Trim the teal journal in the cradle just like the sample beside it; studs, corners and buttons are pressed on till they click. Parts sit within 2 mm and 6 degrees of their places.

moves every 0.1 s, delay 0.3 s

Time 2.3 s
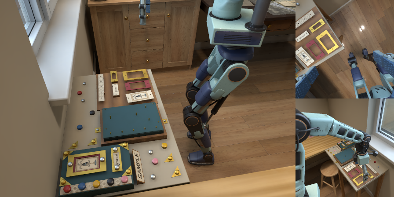C541 R499595500499600500514500599138e571478520

hold
B500501501
B501504503
B502509506
B503514509
B504518513
B505522516
B506525518
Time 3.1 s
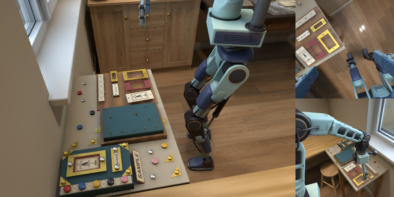C541 R498595498499600500513501599138e570478518

B507529520
B507531521
B507534523
B508536525
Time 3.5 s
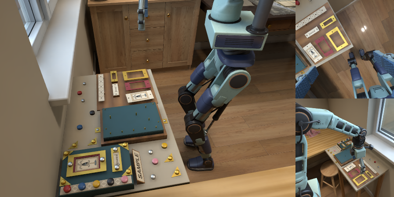C541 R496595484499600500508500600138e567478507

B509537526
B509538527
B508538527
B508537526
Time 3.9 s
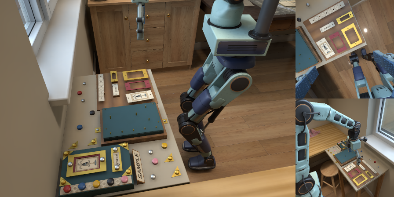C541 R494595463499600500501500600138e563478491

B508537526
B508536525
B507534524
B507531522
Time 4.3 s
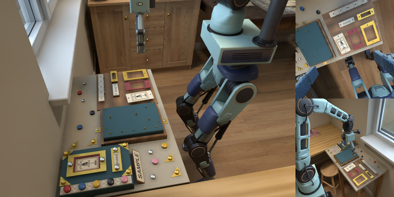C541 R494595438499600500493500600138e561478472

B506528519
B506525517
B505521515
B504517512
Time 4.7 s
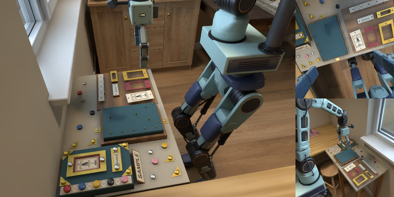C541 R495595416499600500486500599138e559478454

B503513509
B502509506
B501504503
hold
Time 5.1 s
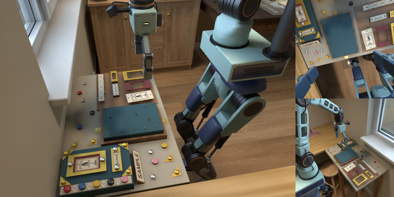C541 R497595402499600500481500598138e559478443

hold
hold
hold
R496496498
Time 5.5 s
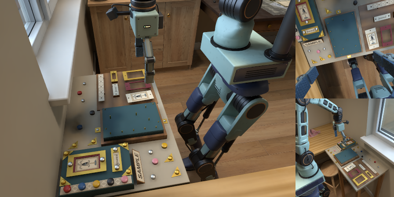C541 R498595399499600500480500598138e559478441

R489492495500500500460
R476492489500500500460
R462496483500500500460
R453499479500500500460
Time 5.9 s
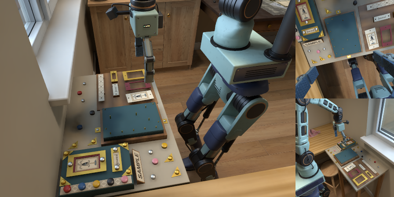C541 R497595399499600500480500598138e559478441

R450500477500500500460
R450500477500500500460
R450501477500500501460
R451506477500500501460
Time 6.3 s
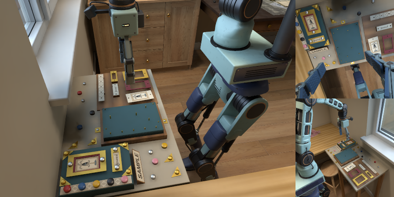C541 R482592392500600500480500598100e548483435

R456513479499500501469
R471526486
R486538493
R496544498
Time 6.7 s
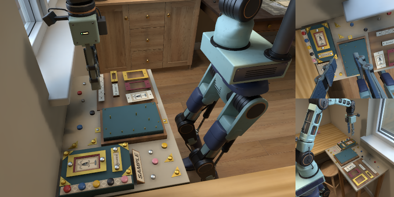C541 R460593383500600501480500598041e531495426

R499546500
R501546500
R501546500
R500546500
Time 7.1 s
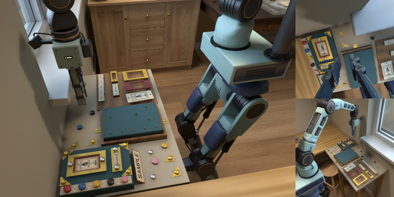C541 R452608379500600500480500598025e522505421

R500546500
R501544500
R501541500
R500532501
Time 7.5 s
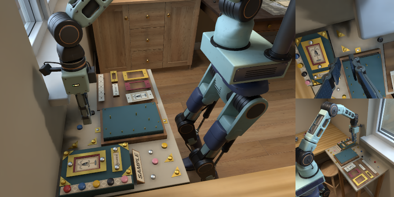C541 R452628379500600500480500598025e516513418

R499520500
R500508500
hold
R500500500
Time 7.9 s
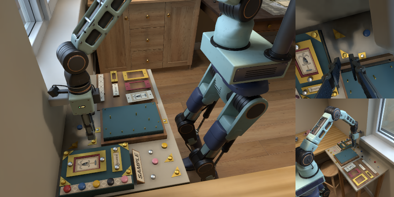C541 R452645379500600500480500598025e512522415

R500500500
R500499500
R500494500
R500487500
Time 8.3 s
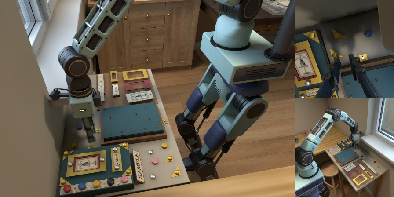C541 R452648379499600499480500598025e511523415

R501478500500503500500
R503473500500507500500
R504478499500516500500
R504488499501524500500
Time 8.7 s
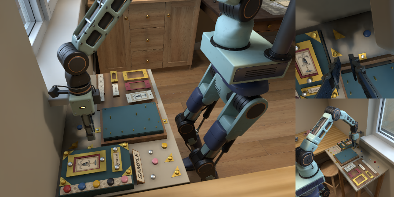C541 R452644379499600499481500598025e512521416

R504496499501528499500
R505499499500529500500
R504500499500530500500
R503499498500530500500
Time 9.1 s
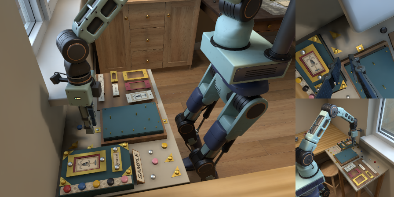C541 R454636379499600500508500600025e516515415

R500500497500530500500
R499500496500529500500
R497500494500529500500
R495500493500529500500
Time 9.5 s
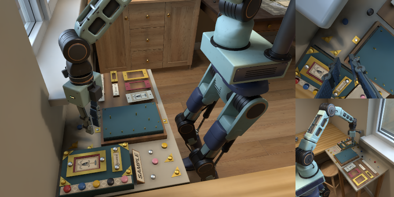C541 R455636378499600500551500586025e519515411

R495501493500529500500
R494502493500529501500
R494504493500529501500
R494508493500528500500
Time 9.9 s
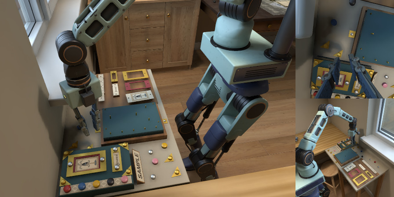C541 R454636376500600500583500556025e521517407

R495518494500519500500
R495526496500509500500
R498524498500503500500
R499517499
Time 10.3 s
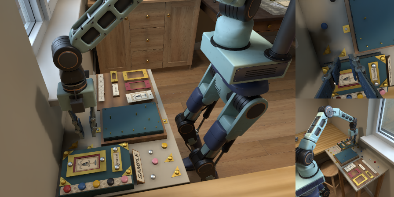C541 R452637373500600500598500521025e521522402

R500508500
hold
hold
hold
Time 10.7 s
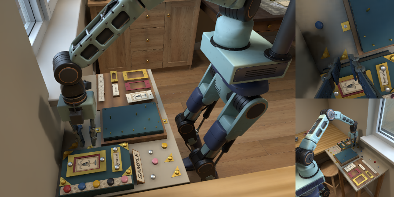C541 R450648372500600500599500513025e518529400

R500503500
R500506500
R500510500
R500512500
R500511500
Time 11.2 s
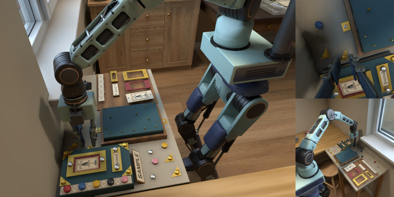C541 R450648372500600500599500513025e518529400

R500507500499500500475
R500504500
hold
hold
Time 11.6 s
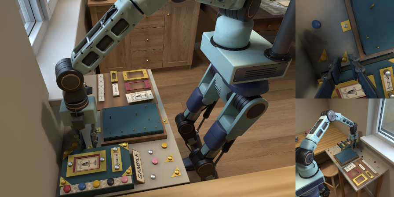C541 R450653372500600500599500513025e517532399

hold
hold
R500499500
R500494500
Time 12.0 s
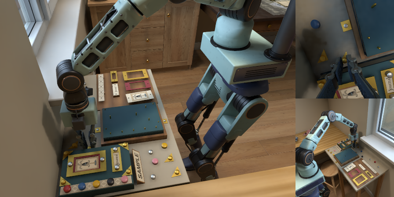C541 R450654372500600499599500513013e517533400

R500487500
R500474500
R502465502500499500500
R510466509501493500500
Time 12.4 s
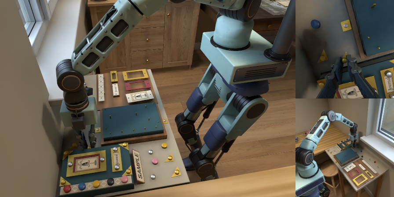C541 R450653372500600499599500513013e517532400

R519474517501484500500
R527485523500477500500
R532494528500473499500
R534499530501471499500
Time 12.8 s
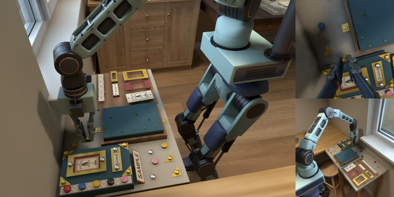C541 R452640373499600499598501518013e521522402

R534500529501471499500
R535500529501471499500
R534499530501471499500
R534499530500471499500
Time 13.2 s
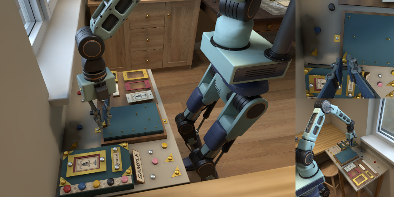C541 R465636384499600499585502553013e527508410

R535500530500470499500
R535500530500471500500
R534500530501471500500
R534500529501471499500
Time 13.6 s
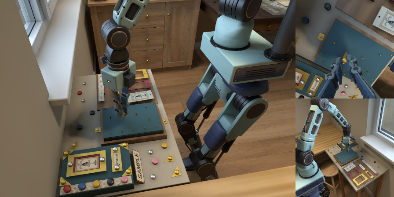C541 R480636397499600499554501584013e531498420

R533501528501472499500
R528504525500475499500
R521508519500480499500
R513511511501489499500
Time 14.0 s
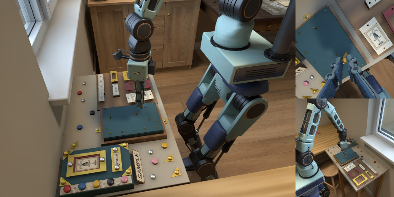C541 R495636410499600500512501599013e536490430

R506511505501496500500
R503507502
hold
R500500500
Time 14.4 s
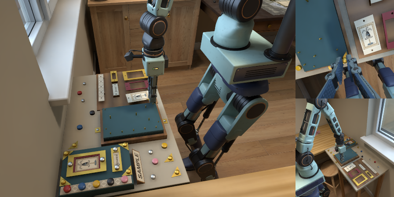C541 R504639418499600499484500599013e536489435

hold
hold
hold
R500502500500501500500
R499504499
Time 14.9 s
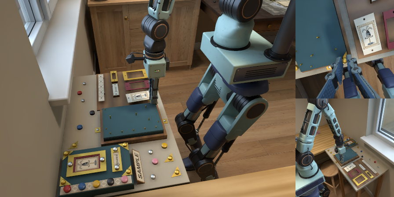C541 R505641419499600500483500598013e535490434

R499506499
R500507500499500500500
R500508500
R500508500
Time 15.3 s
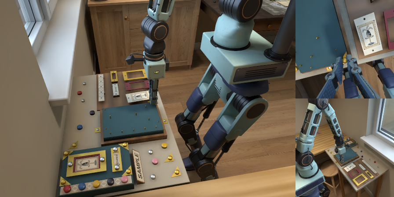C541 R505642418499600500484500599013e534490433

R500511500
R500515500
R500516500
hold
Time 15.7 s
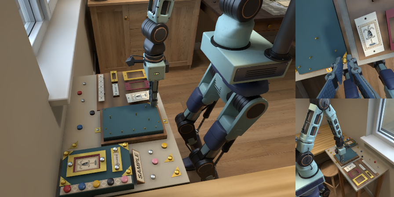C541 R505644418499600499483500599013e532491433

hold
R500509500
R500502500501500499510
R500501500500500499508
R500501500500500500500
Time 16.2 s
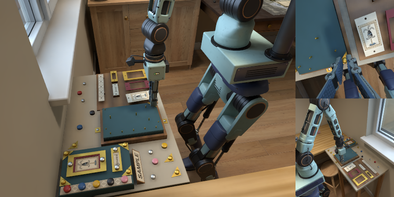C541 R505644419498600499483501599013e532492433

hold
R500499500
R499493500
R497487498500501500500
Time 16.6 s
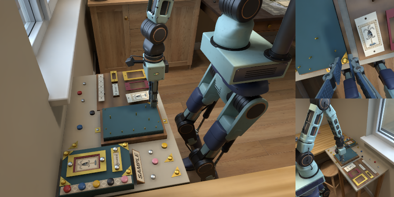C541 R505644418499600499483501599021e532492433

R487482491500503502500
R476480484500505503504
R465487477501507504500
R457496474501509506500
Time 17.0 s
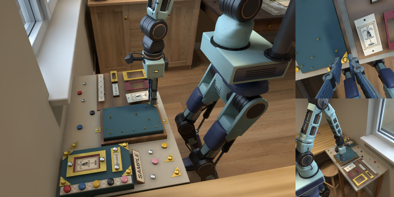C541 R504640418499600500485500599021e535490434

R454501471501510506500
R455500471500510506500
R455500471500510507500
R455500471500509507500
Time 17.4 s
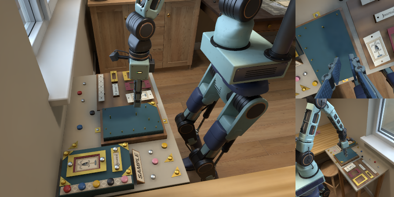C541 R488636408492600501496499600025e536491429

R455501471500509507500
R454501471500509507500
R455500471500509507500
R455500471500510507500
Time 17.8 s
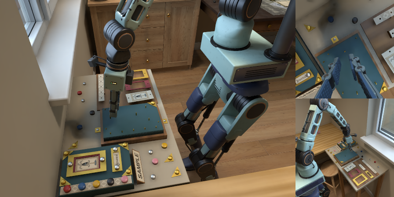C541 R468635396484599503511498599025e532498418

R456502472500510507500
R457505473500509507500
R466517479500507506500
R478527486500504504500
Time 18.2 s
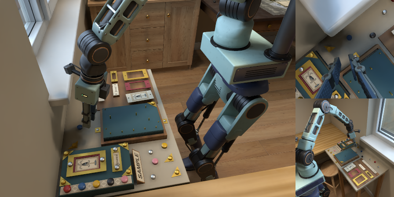C541 R449635383476597507525499597025e527509407

R490526495
R497518499
R500509501
hold
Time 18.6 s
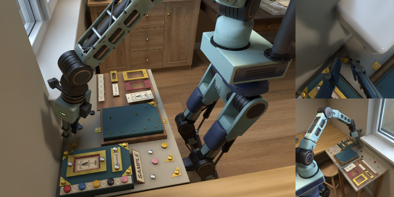C541 R437642376471595510534500594025e522525399

hold
hold
R500503500
R500506500
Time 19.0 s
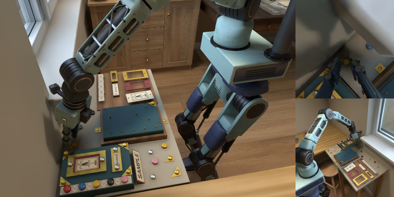C541 R436647375470595510534501594025e521528398

R501510500
R501513500
R500512500
R500508500500500500475
R500503500
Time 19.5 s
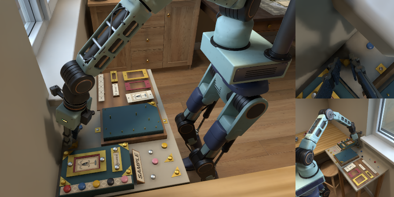C541 R436649375470595510534501594025e520529397

hold
hold
hold
hold
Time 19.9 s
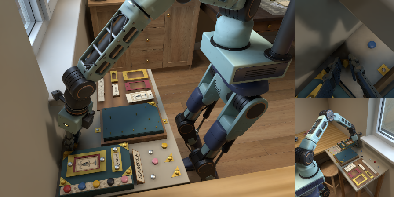C541 R436653375470595510534501594022e519532397

R500499500
R500493500
R500485500
R502471501
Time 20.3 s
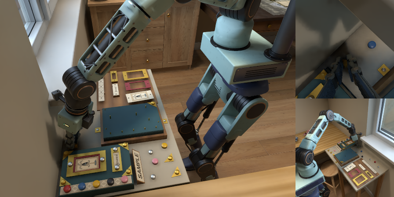C541 R436653375470595510534501594013e519532397

R505462502500502500500
R509467503500511500500
R513481505501522499500
R514491506501528499500
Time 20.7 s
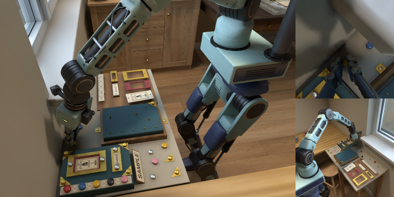C541 R436646376470595510534501594013e521527398

R515496507501530500500
R517498508500532500500e506506491
R518499507500532500500
R518500508500532500500
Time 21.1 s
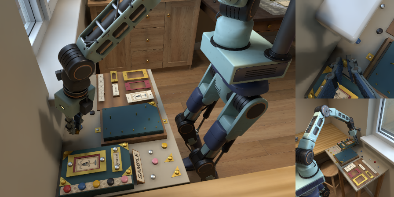C541 R441636377475595517558501581013e527522396

R519501508500531500500
R519500508500531500500
R519500508500531499500
R518501507500531499500
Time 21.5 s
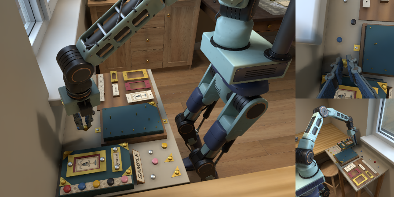C541 R449636381485595527589501545013e529525392

R516502506501531500500
R515503505501529500500
R513504505500525500500
R510508504499515499500
